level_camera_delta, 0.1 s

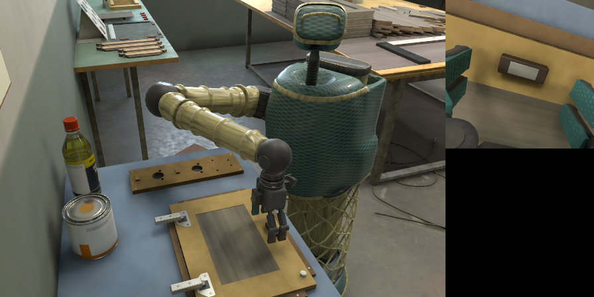R 122 734 778, -1 100 0, 30 0 -95, 104. Base. Camera 778, 0 53 85, 100 0 0

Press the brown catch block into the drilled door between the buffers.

R501478501500500500507 B500500500
